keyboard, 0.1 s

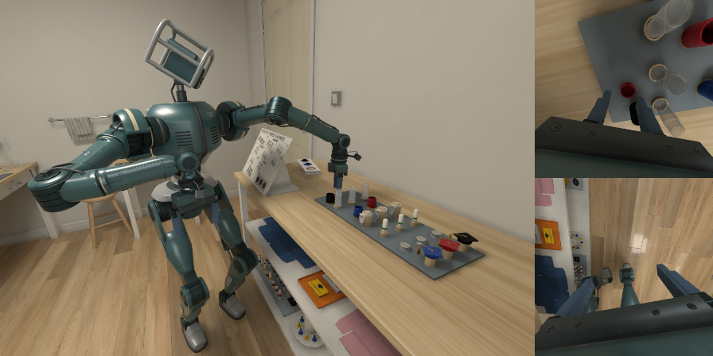R -223 376 624, 0 100 0, -73 0 -69, 110. L 292 421 985, -1 100 0, -4 0 -100, 45. Base. Camera 484, -2 34 94, 100 5 0

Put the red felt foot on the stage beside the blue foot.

L> f6 s1
